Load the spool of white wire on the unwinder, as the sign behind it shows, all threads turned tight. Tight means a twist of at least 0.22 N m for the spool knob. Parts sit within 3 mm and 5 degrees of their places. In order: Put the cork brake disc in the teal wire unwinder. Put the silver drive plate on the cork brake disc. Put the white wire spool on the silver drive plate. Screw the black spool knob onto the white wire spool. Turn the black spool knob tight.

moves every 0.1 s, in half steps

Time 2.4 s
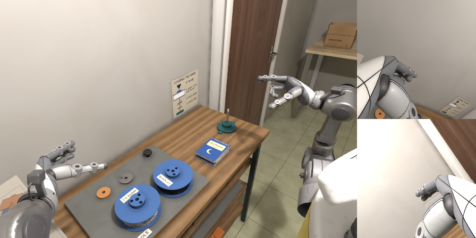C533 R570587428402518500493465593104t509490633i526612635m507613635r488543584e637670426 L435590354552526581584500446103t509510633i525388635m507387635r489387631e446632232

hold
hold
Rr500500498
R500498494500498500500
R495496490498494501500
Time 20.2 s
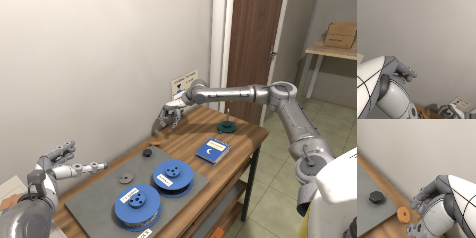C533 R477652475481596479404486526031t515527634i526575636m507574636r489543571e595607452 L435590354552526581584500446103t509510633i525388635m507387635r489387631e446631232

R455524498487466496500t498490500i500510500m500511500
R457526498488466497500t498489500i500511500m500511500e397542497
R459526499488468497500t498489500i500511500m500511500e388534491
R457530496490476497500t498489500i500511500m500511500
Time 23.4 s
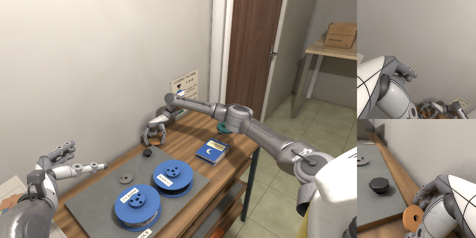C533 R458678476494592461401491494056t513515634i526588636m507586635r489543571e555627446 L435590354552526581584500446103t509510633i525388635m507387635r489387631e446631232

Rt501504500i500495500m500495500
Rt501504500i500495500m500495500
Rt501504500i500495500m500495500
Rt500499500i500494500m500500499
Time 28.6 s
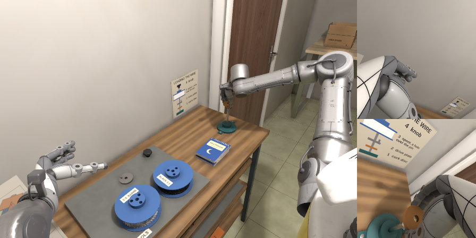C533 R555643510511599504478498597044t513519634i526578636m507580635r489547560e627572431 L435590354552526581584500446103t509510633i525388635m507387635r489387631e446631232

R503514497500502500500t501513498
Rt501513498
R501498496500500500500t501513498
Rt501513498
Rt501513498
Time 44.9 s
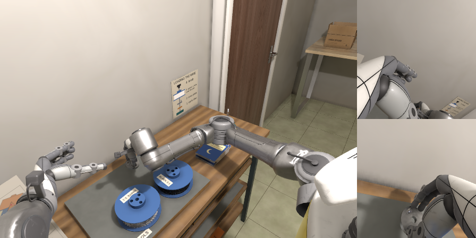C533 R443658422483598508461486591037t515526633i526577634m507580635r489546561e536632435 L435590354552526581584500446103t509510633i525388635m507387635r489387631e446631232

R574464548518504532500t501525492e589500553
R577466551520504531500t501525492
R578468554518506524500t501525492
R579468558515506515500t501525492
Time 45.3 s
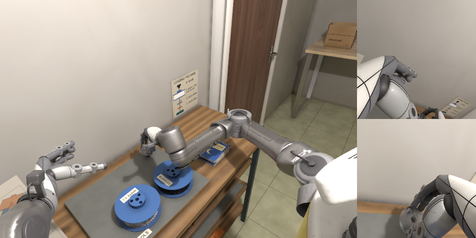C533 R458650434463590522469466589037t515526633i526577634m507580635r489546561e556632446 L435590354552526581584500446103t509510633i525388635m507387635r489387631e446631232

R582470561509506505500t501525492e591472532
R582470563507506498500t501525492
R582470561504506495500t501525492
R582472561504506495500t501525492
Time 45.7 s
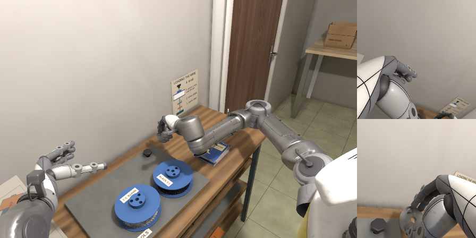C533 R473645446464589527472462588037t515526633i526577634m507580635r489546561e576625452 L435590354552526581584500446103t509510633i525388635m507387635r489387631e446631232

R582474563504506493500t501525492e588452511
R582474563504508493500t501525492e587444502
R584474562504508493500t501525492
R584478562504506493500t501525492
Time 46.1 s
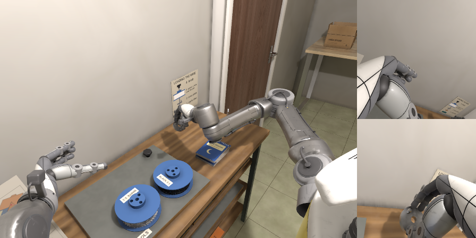C533 R494640462471590531475461589037t515526633i526577634m507580635r489546561e597614452 L435590354552526581584500446103t509510633i525388635m507387635r489387631e446631232

R584476562506506493500t501525492
R584478562506508493500t501525492
R582480561505508495500t501525492
R582482561505506495500t501525492
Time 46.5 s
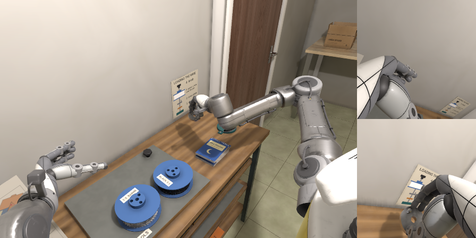C533 R512636476476590536478459588037t515526633i526577634m507580635r489546561e617599446 L435590354552526581584500446103t509510633i525388635m507387635r489387631e446631232

R584484562504506493500t501525492
R584484562502506492500t501525492
R584486562495506490500t501525492
R582488563484506485500t501525492
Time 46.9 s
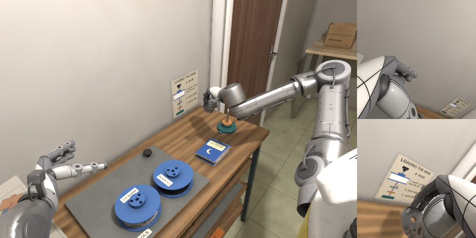C533 R530634490484592535478462590037t515526633i526577634m507580635r489546561e630581435 L435590354552526581584500446103t509510633i525388635m507387635r489387631e446631232

R579490564474506482500t501525492
R576492563470506483500t501525492
R574498561467504484500t501525492
R573504558468504487500t501525492
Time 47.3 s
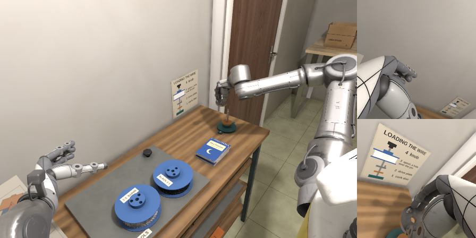C533 R545634502495599515478484596037t515526633i526577634m507580635r489546561e633574429 L435590354552526581584500446103t509510633i525388635m507387635r489387631e446631232

R565516550474502490500t501525492
R552528538483502495500t501525492
R533532522490502497500t501525492
R515530506t501525492
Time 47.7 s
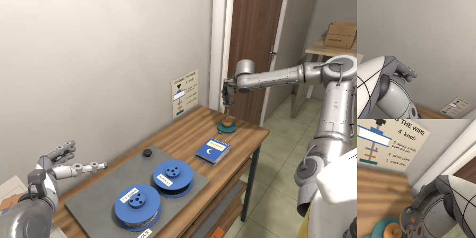C533 R556641510499600500479500598037t515526633i526577635m507580635r489546561e633575430 L435590354552526581584500446103t509510633i525388635m507387635r489387631e446631232

R505520497501500498500t501525492
R501506496t501525492
Rt501525492
Rt501525492
Rt501525492
Rt501525492
Rt501525492
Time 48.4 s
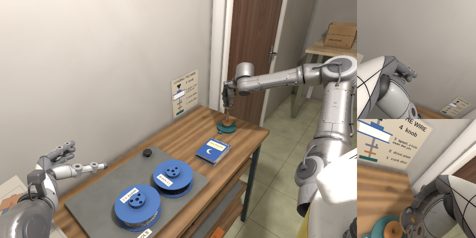C533 R556643510500600500479500598037t515526633i526577635m507580635r489546561e632576431 L435590354552526581584500446103t509510633i525388635m507387635r489387631e446631232

R500494494t501525492
Rt501525492
R499494496t501525492
Rt501525492
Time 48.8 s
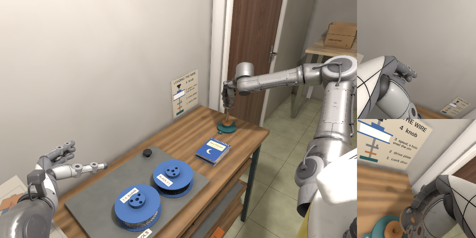C533 R556643510500600500479500598037t515526633i526577635m507580635r489546561e632576431 L435590354552526581584500446103t509510633i525388635m507387635r489387631e446631232

Rt501525492
Rt501525492
R501500496t501525492
R501504498t501525492
R501506498t501525492
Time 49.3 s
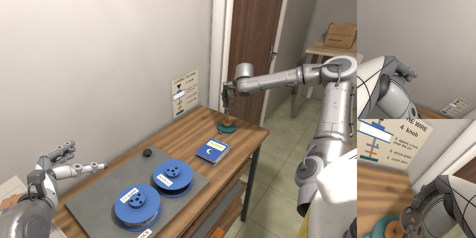C533 R556644510500600500479500598037t515526633i526577635m507580635r489546561e632576431 L435590354552526581584500446103t509510633i525388635m507387635r489387631e446631232

R502506499t501525492
R503504497t501525492
R503504497t501525492
R501506496t501525492
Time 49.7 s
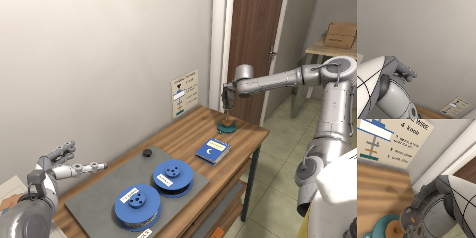C533 R556645510500600500479500598037t515526633i526577635m507580635r489546561e632576431 L435590354552526581584500446103t509510633i525388635m507387635r489387631e446631232

R501506496t501525492
R501506498t501525492
R501506498t501525492
R501506496t501525492
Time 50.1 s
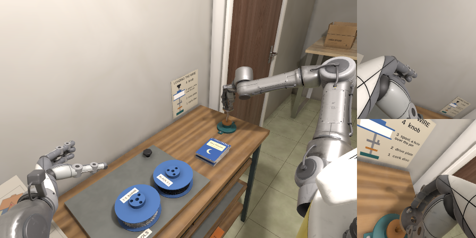C533 R556648510500600500479500598037t515526633i526577635m507580635r489546561e632577432 L435590354552526581584500446103t509510633i525388635m507387635r489387631e446631232

R501506496t501525492
R501506496t501525492
R501506496t501525492
R501506496t501525492
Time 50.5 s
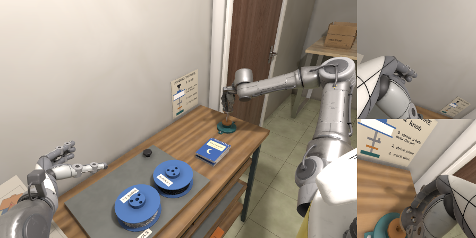C533 R556650510500600500479500598037t515526633i526577635m507580635r489546561e632577432 L435590354552526581584500446103t509510633i525388635m507387635r489387631e446631232

R501508496t501525492
R501508496t501525492
R501506498t501525492
R501510496t501525492
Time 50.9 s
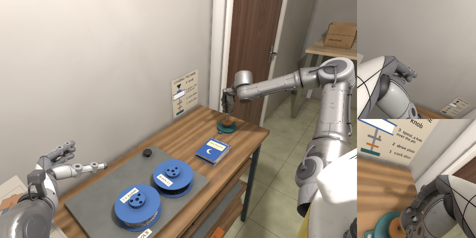C533 R556652510500600500479500598037t515526633i525577635m507580635r489546561e631578432 L435590354552526581584500446103t509510633i525388635m507387635r489387631e446631232

R501506496t501525492
Rt501525492
R501498496t501525492
Rt501525492
Rt501525492
Rt501525492
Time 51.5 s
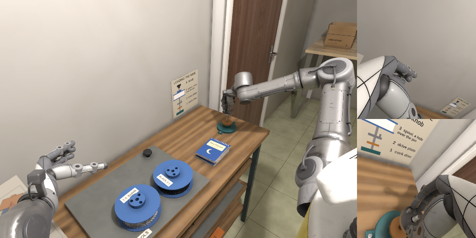C533 R556653510500600500479500598037t515526633i526577635m507580635r489546561e631578433 L435590354552526581584500446103t509510633i525388635m507387635r489387631e446631232

R501508498t501525492
R501520498t501525492
R501536496t501525492
R501544496t501525492
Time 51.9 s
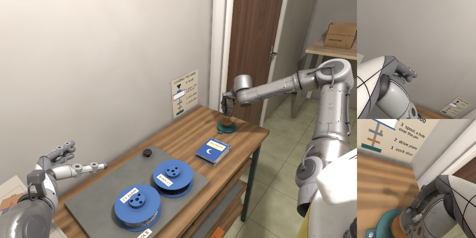C533 R556658510500600500479500598037t515526633i526577635m507580635r489546561e631579434 L435590354552526581584500446103t509510633i525388635m507387635r489387631e446631232

R501544498t501525492
R499536498t501525492
R501524496t501525492
R501514496t501524493
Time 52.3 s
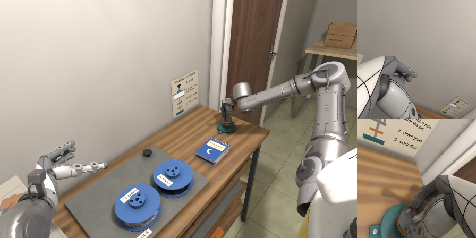C533 R556667510500600500479500598037t515526633i525577635m507580635r489546561e630583436 L435590354552526581584500446103t509510633i525388635m507387635r489387631e446631232

R501506496t500517496i499496499m499491497r500499502
Rt499501500i500504501m500500499r500498506
Rt498490501i500509501m500506501r500498509
Rt498488501i500510501m500507501r500499508
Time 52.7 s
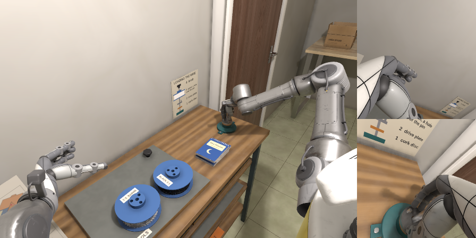C533 R556668510500600500479500598040t514525634i525581635m507581634r489544566e629583436 L435590354552526581584500446103t509510633i525388635m507387635r489387631e446631232

Ri500507500
Ri500502500m500502500
Rt500499500
R501494498
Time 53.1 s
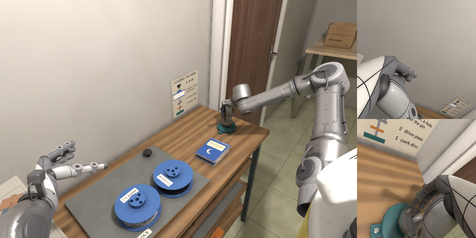C533 R556668510500600500479500598056t513515634i525587636m507587635r489544571e629583436 L435590354552526581584500446103t509510633i525388635m507387635r489387631e446631232

R501484498t499497500i500503500m500503500
R501470496t500499500i500501500m500501500
R501454496t499496500i500504500m500504500
R501446496t500499500i500501500m500501500
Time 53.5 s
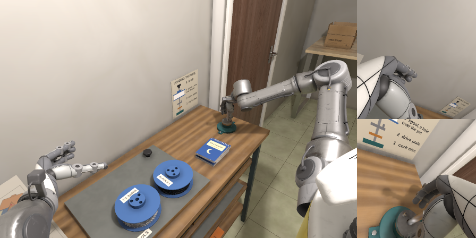C533 R556661510500600500479500598062t512512634i525590636m507590635r489544571e630581435 L435590354552526581584500446103t509510633i525388635m507387635r489387631e446631232

R502452499t499496500i500505500m500505500
R501466498t499493500i500507500m500507500
R501482498t499492500i500508500m500508500
hold
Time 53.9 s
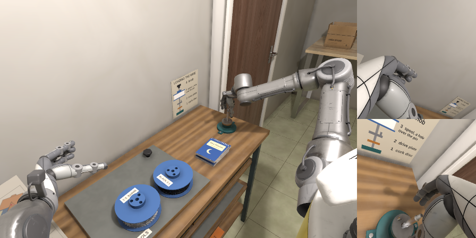C533 R556655510500600500479500598077t511505634i525597636m507597635r489544571e631579433 L435590354552526581584500446103t509510633i525388635m507387635r489387631e446631232

hold
hold
R501484496
R499468496502500501500
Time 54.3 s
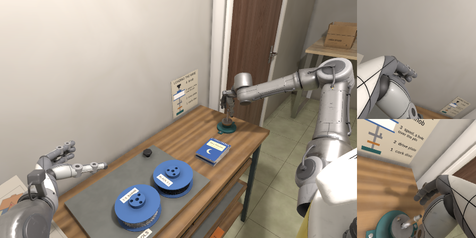C533 R556653510500600500479500598079t511503634i525598636m507599635r489544571e631578433 L435590354552526581584500446103t509510633i525388635m507387635r489387631e446631232

R489454488506500502500
R473448478512498503500e507500498
R454452464521496506500
R440460454529492508500t500499500
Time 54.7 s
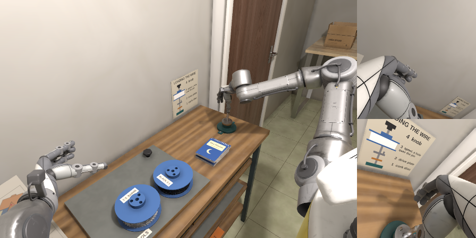C533 R548644505497599512477488597079t511503634i525598636m507599635r489544571e633577431 L435590354552526581584500446103t509510633i525388635m507387635r489387631e446631232

R434470446532490511500t499500500m500499500
R433476443532488513500t500506500i500497500m500496500r500500499
R432480441532486513500t500501500i500499500m500499500r500499500
R428484438528484512500t500503500i500498500m500498500
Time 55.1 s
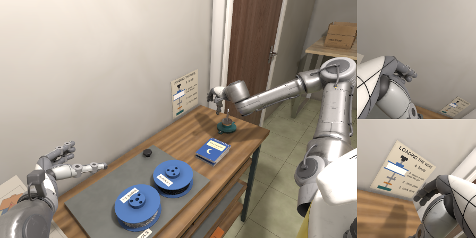C533 R535639496488594532472466590074t511506634i525597636m507596635r489544570e632578432 L435590354552526581584500446103t509510633i525388635m507387635r489387631e446631232

R424486432518484511500t500499500i500501500m500501500r500500501
R422486430508484509500t500499500i501500500
R423486428503482505500t499500500i500499500m500499500
R425488427499482502500t500505500i500496500m500496500r500500498
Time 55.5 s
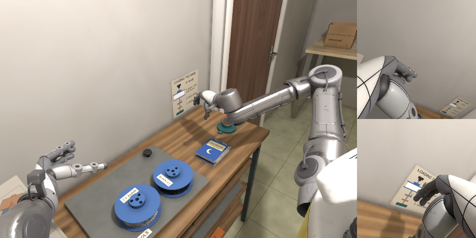C533 R516635480477590538463456582075t511506634i526596636m507596635r489544571e627586439 L435590354552526581584500446103t509510633i525388635m507387635r489387631e446631232

R428490423498484501500t500500499i500499500m500499500r500499500
R428490423496484501500t500502500i500498500m500498500r500500499
R431492420496482501500t500498500i500501500m500502500r500500501
R432494418498482501500m500501500e429556532
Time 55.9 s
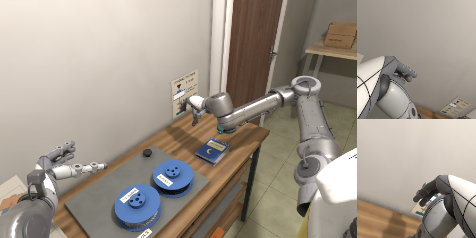C533 R500634463473591532453458578072t511507634i526595636m507595635r489543571e615599447 L435590354552526581584500446103t509510633i525388635m507387635r489387631e446631232

R434494417498482501500
R437494415498484501500
R440498412498484501500t500502500i500499500m500498500
R442500411498482501500t500507500i500496500m500496500r500500498
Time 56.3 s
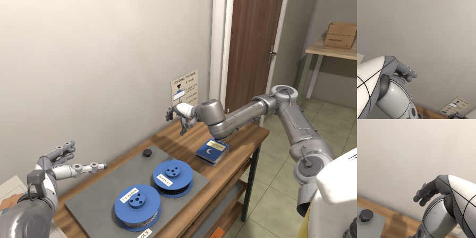C533 R487634447469591528445459573073t511507634i526595636m507595635r489543571e598610452 L435590354552526581584500446103t509510633i525388635m507387635r489387631e446631232

R444500411498482501500t500499500i500501500m500499500r500501500e415538507
R447500410498484501500t500498500i500501500m500502500r500500501e410532501
R450502407498484501500r500500501e409528497
R452504405498482501500m500501500
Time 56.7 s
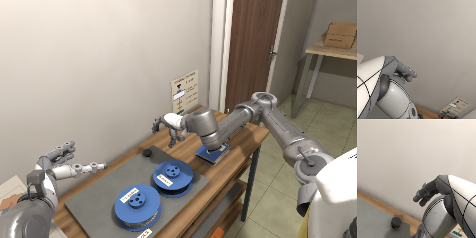C533 R474635425465591521436460565072t511507634i526595636m507595635r489544571e580617452 L435590354552526581584500446103t509510633i525388635m507387635r489387631e446631232

R454506406496482499500
R454506406495484496500
R456508408491484487500
R457510411488484476500e405494469
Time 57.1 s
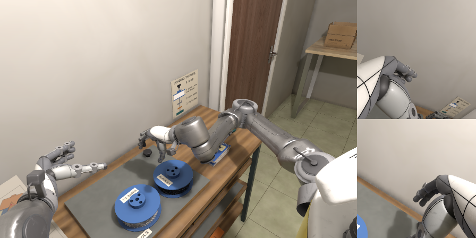C533 R464637405469594513426468559072t511507634i526595636m507595635r489544571e560622448 L435590354552526581584500446103t509510633i525388635m507387635r489387631e446631232

R461510412487484471500e404482464
R465512411488486469500
R467518413488488468500
R468520416490490470500e418478452
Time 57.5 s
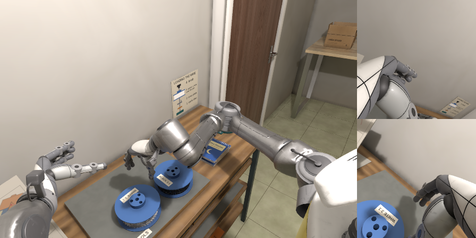C533 R456641386492600502415492553072t511507634i526595636m507595635r489544571e540619439 L434590354552526581584500446103t509510633i525388635m507387635r489387631e446631232

R475530428493494479500e437474459 Le501502502
R482532445497498489500e455492468
R491530466e472510482
R498524485
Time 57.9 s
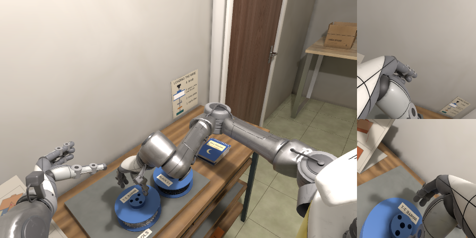C533 R453647376500600500414500551072t511507634i526595636m507595635r489544571e529616432 L434590353552526581584500446103t509510633i525388635m507387635r489387631e446631232

R502512494500500500500
R502502499
hold
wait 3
R504500501
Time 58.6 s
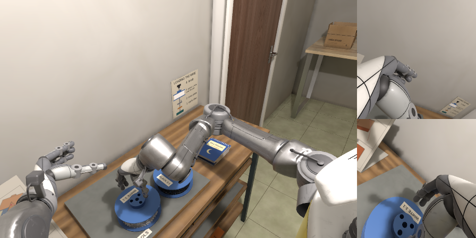C533 R453649375500600500414500551072t511507634i526595636m507595635r489544571e529617432 L434590354552526581584500446103t509510633i525388635m507387635r489387631e446631232

hold
R504500501
hold
hold
hold
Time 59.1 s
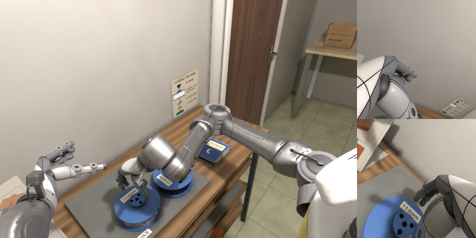C533 R453649376500600500414500551072t511507634i526595636m507595635r489544571e529617432 L434590354552526581584500446103t509510633i525388635m507387635r489387631e446631232

R502512501
R502528501
R502542499
R502548499
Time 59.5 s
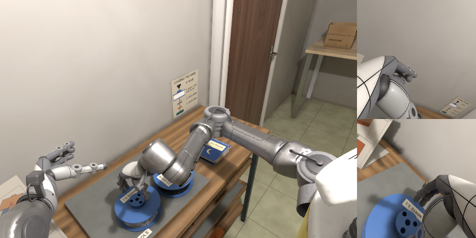C533 R453655376500600500414500551072t511507634i526595636m507595635r489544571e529621432 L435590354552526581584500446103t509510633i525388635m507387635r489387631e446631232

R502542499
R502530501
R502514501
hold
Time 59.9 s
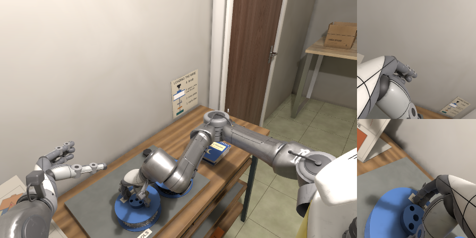C533 R453662376500600500414500551072t511507634i526595636m507595635r489544571e530625432 L434590354552526581584500446103t509510633i525388635m507387635r489387631e446631232

hold
Rt500501500i500497500m500497500
Rt500503500i500496500m500495500
Ri500496500m500495500
Rt500503500i500496500m500495500
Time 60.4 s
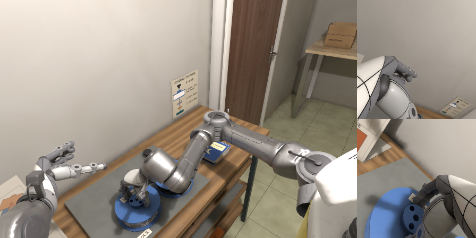C533 R453662376500600500414500551065t512509634i526591636m507590635r489544571e530625432 L434590354552526581584500446103t509510633i525388635m507387635r489387631e446631232

Rt500503500i500495500m500495500
Ri500495500m500495500
Rt501503500i500495500m500495500
Rt501503500i500495500m500495500
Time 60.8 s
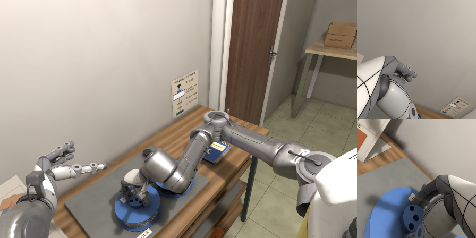C533 R453662376500600500414500551057t512512634i526585636m507585636r489544571e530625432 L434590354552526581584500446103t509510633i525388635m507387635r489387631e446631232

Rt501503500i500495500m500499500
Rt501504500i500495500
Rt500499500i500494500
Rt501513498i499494499m500492498r500500499
Rt502527495i499487497m500486496r500500497
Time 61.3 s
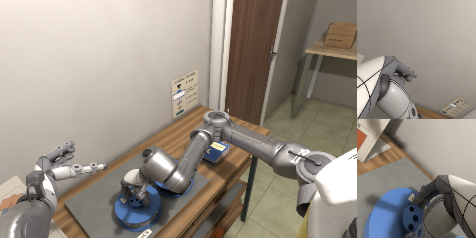C533 R453662376500600500414500551053t512513634i526581636m507584636r489544571e530625432 L435590354552526581584500446103t509510633i525388635m507387635r489387631e446631232

Rt504539490i498483496m499482495r500500497
Rt503538490i498483496r500500497
Rt504539489i498480495m499481494r500500497
Rt503538489r500500497
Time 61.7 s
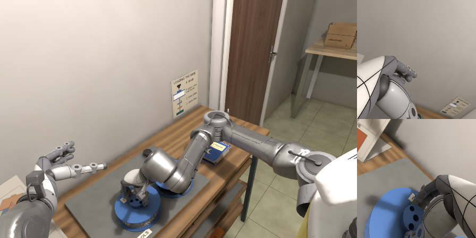C533 R453662376500600500414500551049t513516634i526580635m506582635r489544567e530625432 L434590354552526581584500446103t509510633i525388635m507387635r489387631e446631232

Rt503538489r500500497
Rt503538489i497480495r500501497
R502492501t503538489r500501497
R502482499t503538489r500501497
